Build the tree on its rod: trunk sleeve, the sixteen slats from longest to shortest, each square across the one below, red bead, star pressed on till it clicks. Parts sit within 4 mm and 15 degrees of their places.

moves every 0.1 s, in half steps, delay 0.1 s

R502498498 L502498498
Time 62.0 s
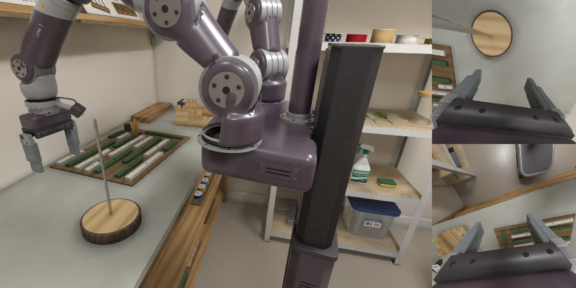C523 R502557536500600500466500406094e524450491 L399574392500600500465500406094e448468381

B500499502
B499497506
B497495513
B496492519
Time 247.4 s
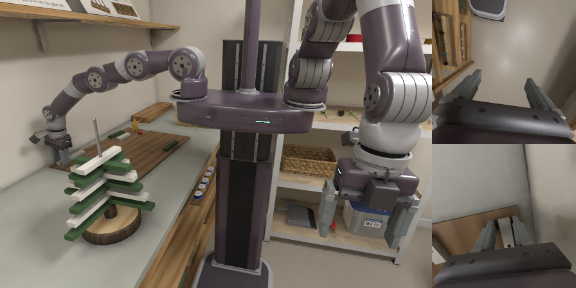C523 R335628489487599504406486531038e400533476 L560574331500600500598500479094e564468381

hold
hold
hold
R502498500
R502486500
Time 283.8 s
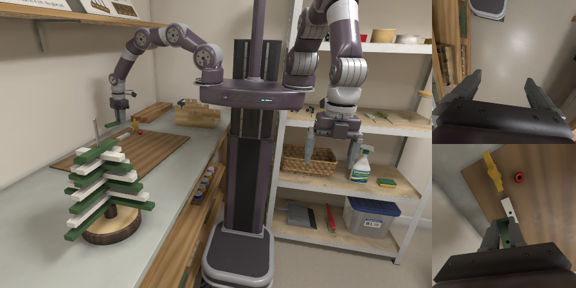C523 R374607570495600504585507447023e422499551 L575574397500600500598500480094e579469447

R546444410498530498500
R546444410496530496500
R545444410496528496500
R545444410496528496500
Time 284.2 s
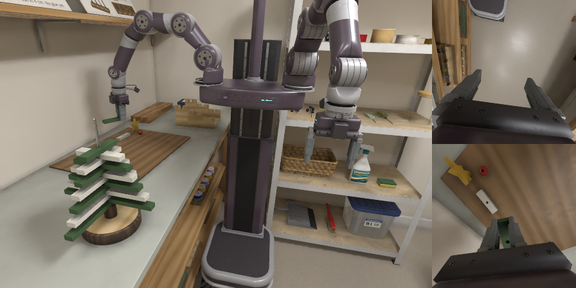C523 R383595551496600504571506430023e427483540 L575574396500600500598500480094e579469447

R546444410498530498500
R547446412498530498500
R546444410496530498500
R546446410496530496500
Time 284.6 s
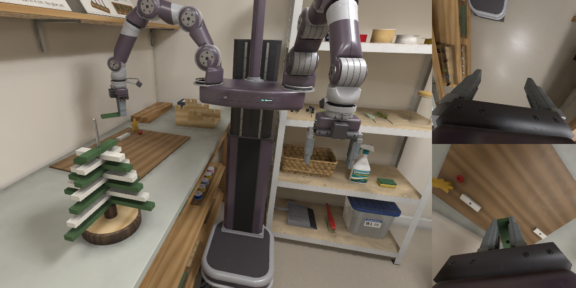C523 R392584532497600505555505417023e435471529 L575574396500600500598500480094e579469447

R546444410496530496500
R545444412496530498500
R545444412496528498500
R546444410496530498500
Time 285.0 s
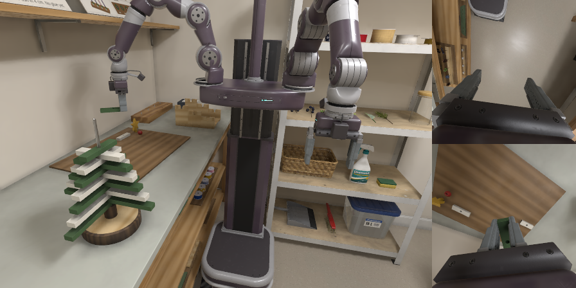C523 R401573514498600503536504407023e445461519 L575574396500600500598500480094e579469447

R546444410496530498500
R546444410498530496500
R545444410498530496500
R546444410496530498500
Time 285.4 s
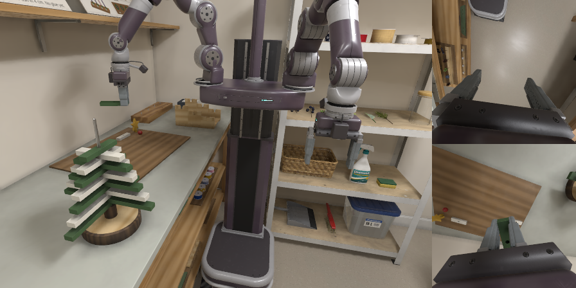C523 R410562496499600503515503401023e456455513 L575574396500600500598500480094e579469447

R546444410496528498500
R547446412496528498500
R545448410496528498500
R543454412496524498500
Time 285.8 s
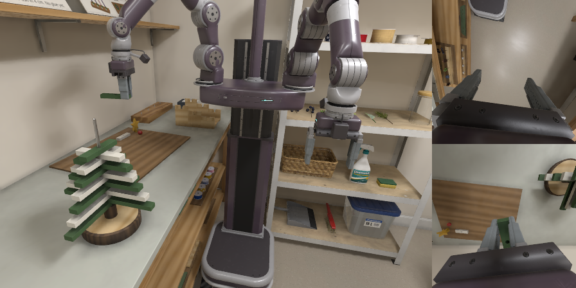C523 R419551477500600502494502400023e464450508 L575574396500600500598500480094e579469447

R541462418498520498500
R538470427498516498500
R533478437498512498500
R526486450498508500500
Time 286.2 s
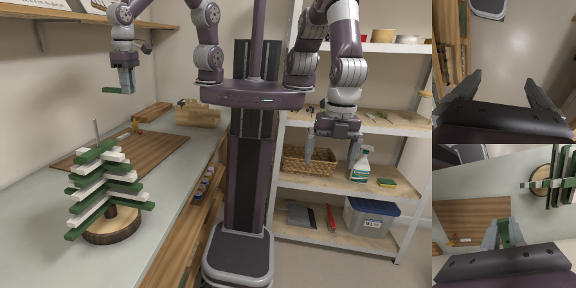C523 R427543460500600501479501402023e468449503 L575574396500600500598500480094e579469447

R519492462
R514496477
R509496487
R504496496
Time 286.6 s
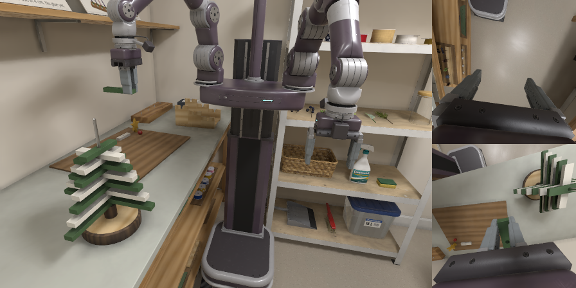C523 R432542452500600501476500403023e469450499 L575574396500600500598500480094e579468447

hold
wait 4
R500498504
hold
hold
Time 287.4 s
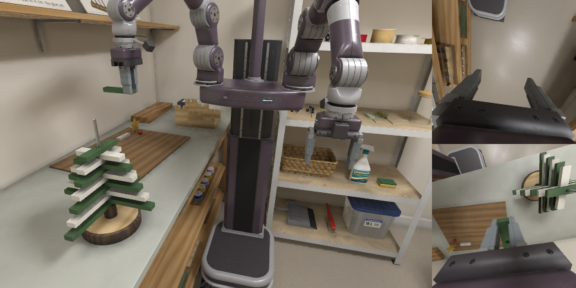C523 R432541451500600500476500403023e469450499 L575574396500600500598500480094e579469447

hold
B503500500
B512500500
R500500500 B525500500
B538499500
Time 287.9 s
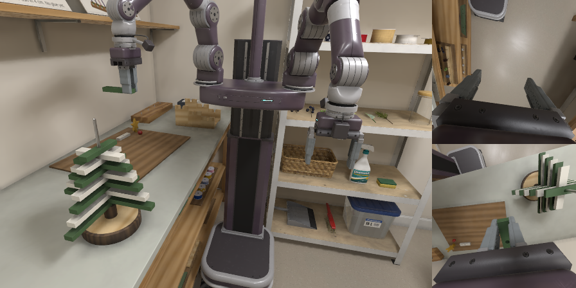C523 R431541449500600500476499403023e469450497 L575573395500600499598500480094e579469445

B549499500
B555499500
B557500500
B555500500
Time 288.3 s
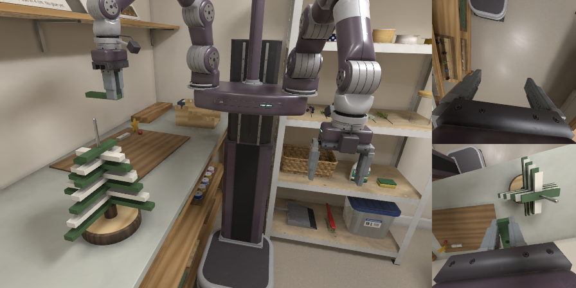C523 R426542428500600500476500403023e465450479 L569574373500600500598500480094e575469427

B549499500
B541499500
B528500500
B515500500
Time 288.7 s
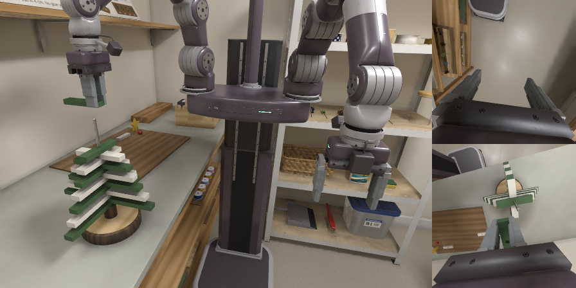C523 R422542409500600500476500403023e460450459 L565574354500600500598500480094e570468408

hold
hold
hold
hold
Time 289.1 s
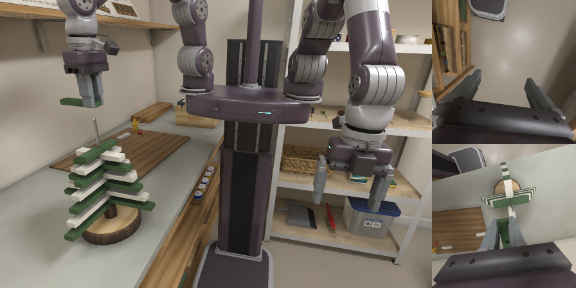C523 R422541408500600500476500403023e460450456 L565573353500600499598500480094e569468404

hold
hold
hold
hold
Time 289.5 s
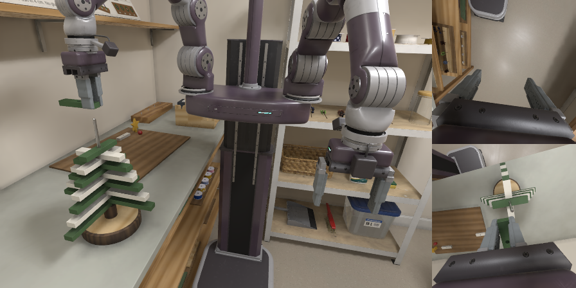C523 R422542407500600500476500403023e459450455 L565574352500600500598500480094e569469403

hold
hold
hold
hold
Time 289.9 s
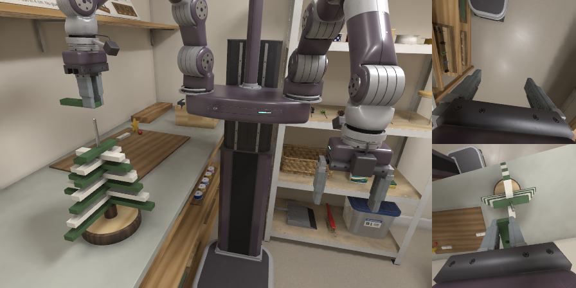C523 R422541407500600500476500403023e459450455 L565574353500600500598500480094e569468404

hold
hold
hold
hold
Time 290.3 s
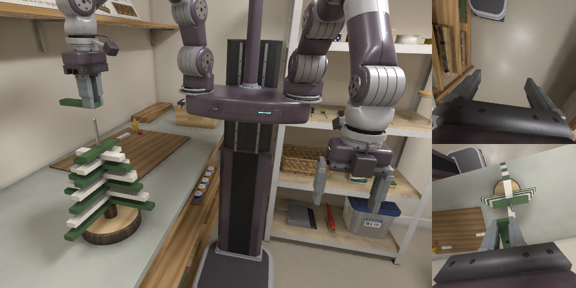C523 R422541407500600500476500403023e459450455 L565574353500600500598500480094e569468404

hold
hold
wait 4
R514500495
R525502484
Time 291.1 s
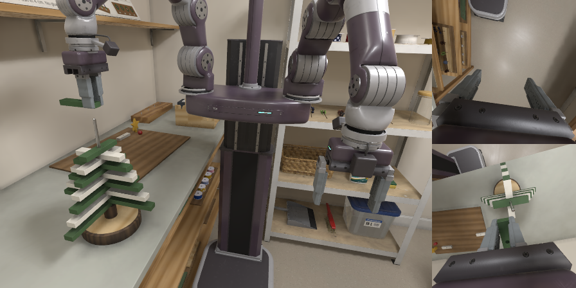C523 R422541407500600500476500403023e459450455 L565574353500600500598500480094e569468404

R540504473
R547506468
R545508468
R538510475
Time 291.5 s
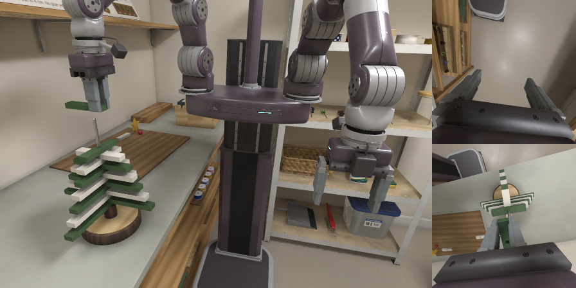C523 R429543402499600500476500403023e462451453 L565574353500600500598500480094e569469404

R523510486
R512510497
hold
hold
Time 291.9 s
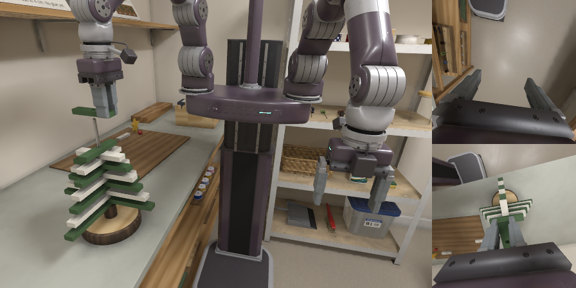C523 R434545398500600500476500403023e463452450 L565574353500600500598500480094e569468404

hold
R500498500
R500500498
R500506500
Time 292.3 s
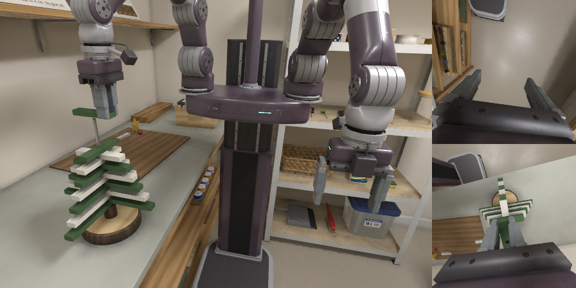C523 R434545398500600500476500403023e463452450 L565574353500600500598500480094e569468404

R500510502
R500512504
R500510504
hold
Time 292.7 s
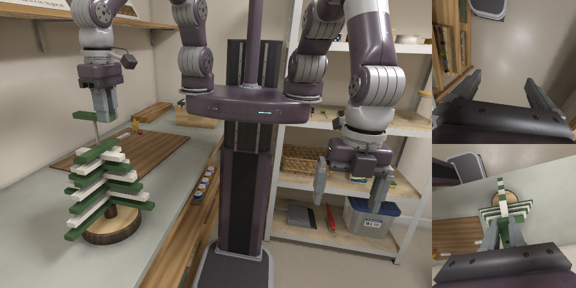C523 R434548398500600500476500403023e463452449 L565574353500600500598500480094e569468404

hold
hold
R502512502
R502530502
R500552502
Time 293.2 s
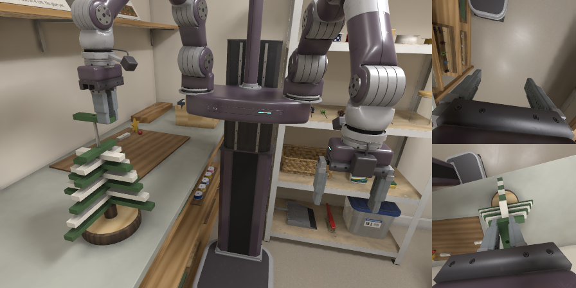C523 R434549398500600500476500403023e462453449 L565574353500600500598500480094e569468404

R500566502
R500562502
R502550502
R502532504
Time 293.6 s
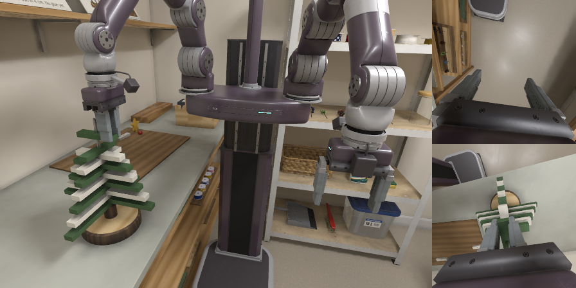C523 R434561398500600501476501403023e460458444 L565574353500600500598500480094e569469404

R502518504498500500511
hold
hold
hold
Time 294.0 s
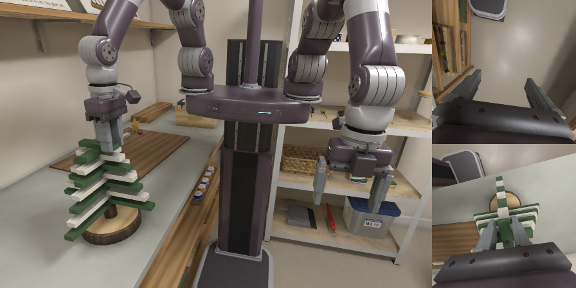C523 R434566398500600500476500403034e459460442 L565574353500600500598500480094e569468404

R502494502
R508480499
R516464505500502500500
R525456536500510500500
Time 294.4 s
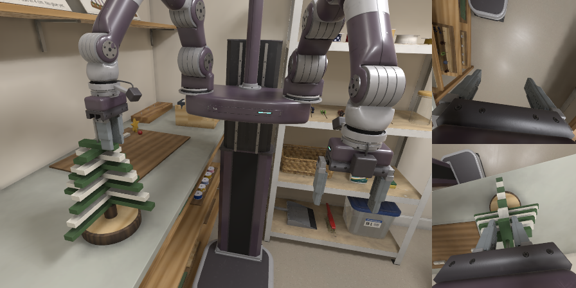C523 R435564398500600500476500403034e459459443 L565574353500600500598500480094e569468404

R532460574500520498500
R529470602500526498500
R520482613502528500500
R506496616502530500500
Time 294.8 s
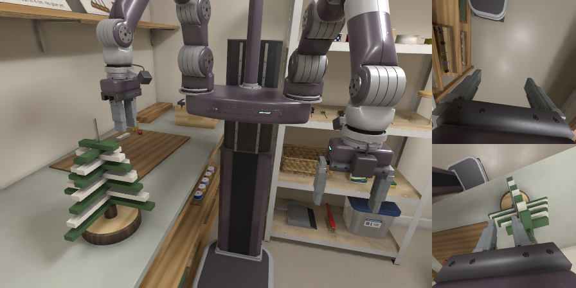C523 R441557413500600499462499407034e465451455 L565574353500600500598500480094e569468404

R489510611502532500500e507482554
R477522608502532500500
R467530607502530500500
R461536606502530500500
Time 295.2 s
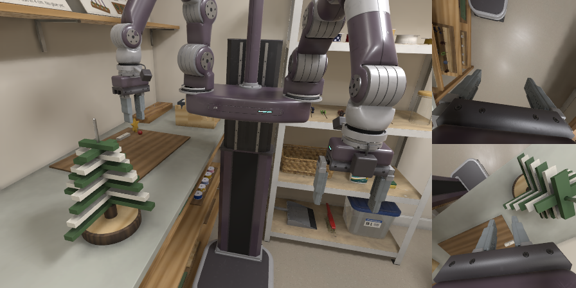C523 R438559435500600499443499418034e468447467 L565574353500600500598500480094e569468403

R459540604504530500500
R457542604504528502500
R455542602502528502500
R453542602502528502500
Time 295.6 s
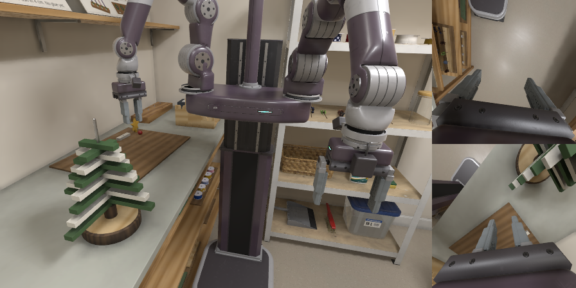C523 R429568456501600499427500431034e461449472 L565574353500600500598500480094e569468403

R452542600504528502500
R455542602504528502500
R454542600502528502500
R455542602502530502500
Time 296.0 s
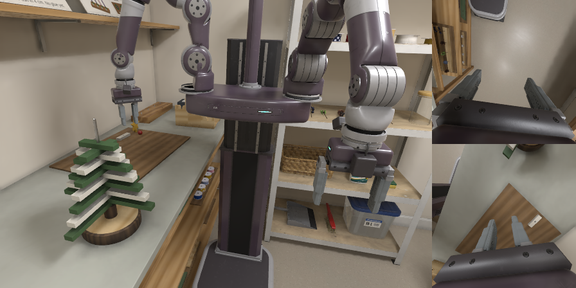C523 R419576475501600499415500448034e449454478 L565574353500600500598500480094e569468403

R456542600504530502500
R457542602504528502500
R457542602502528502500
R455542602502528502500
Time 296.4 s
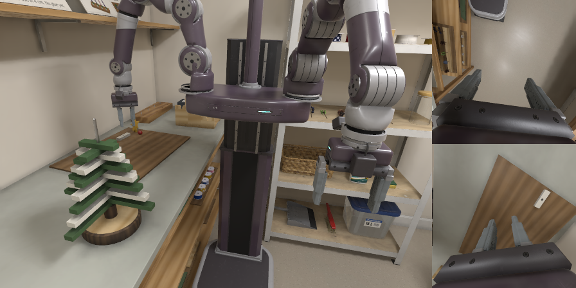C523 R410585495501600499406500466034e438463490 L565574353500600500598500480094e569468403

R455542602502528502500
R457542602504528502500
R458540598504528502500
R456540598502530502500
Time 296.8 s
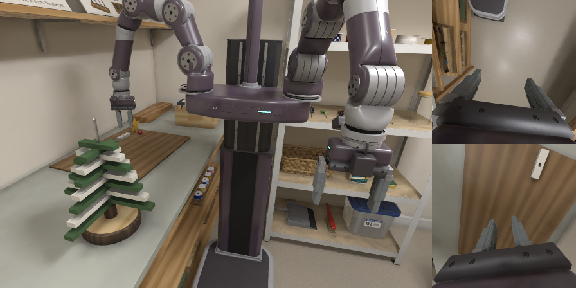C523 R400594515501600499401500486034e430473503 L565574353500600500598500480094e569468403

R456542598502530502500
R456542600502528502500e469560563 Le500502500
R456542598502528502500
R456542598502526502500
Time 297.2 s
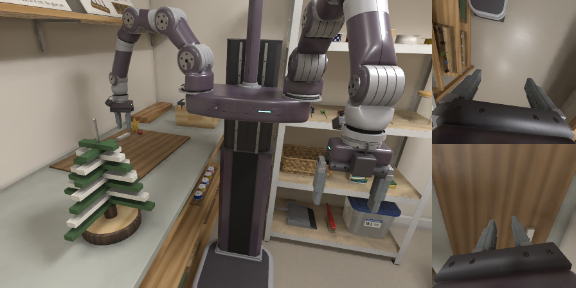C523 R390603535500600499400501506034e424485516 L565573353500600500598500480094e569468403

R458540596502526502500
R462538594502522504500
R463536585503520506500
R468532575503516508500
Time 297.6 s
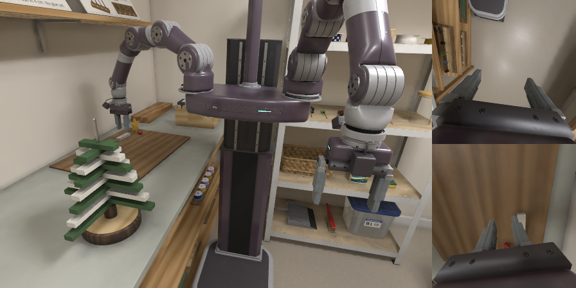C523 R381611554500600499403500524034e420501526 L565573353500600500598500480094e569469403

R473528563505510508500
R478522550505506508500
R483516538504504506500
R490510527503502506500
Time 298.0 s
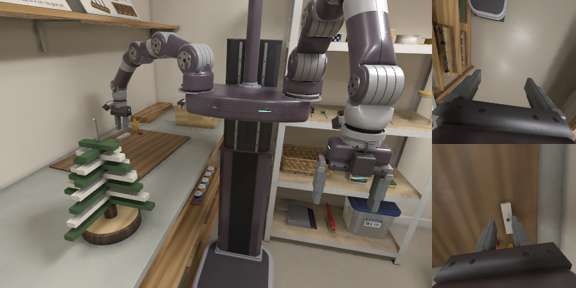C523 R375617566496600501405496530034e421515532 L565573353500600500598500480094e569469403

R495506514
R499502506
R500498502502500502500
hold
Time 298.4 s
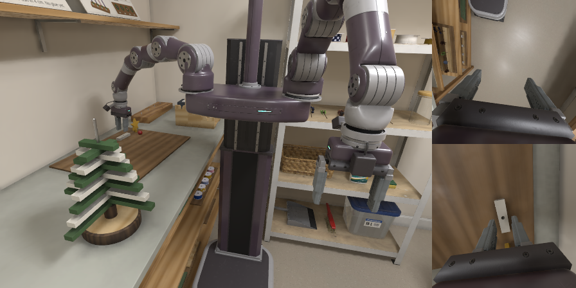C523 R374618569494600501405494531034e421519533 L565573353500600499598500480094e569469403

R502498500
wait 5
R502498498
hold
R502498498
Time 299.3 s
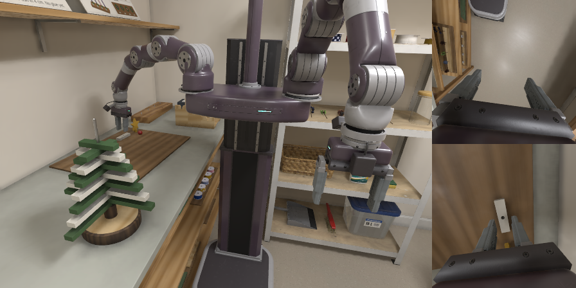C523 R374618569493600502405493531034e421519533 L565573353500600499598500480094e569469403

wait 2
R504512498
R504528498
R502540500
R502542500
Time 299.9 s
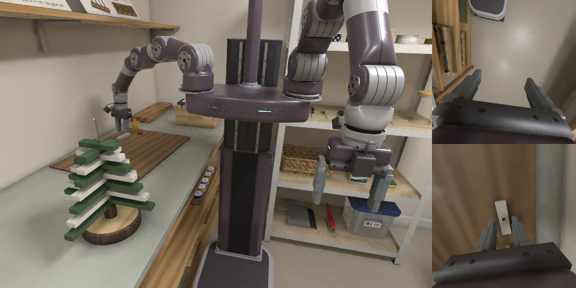C523 R374621568493600502405493531034e421521533 L565573353500600500598500480094e569469403

R502530500
R502516500
R500504502
hold
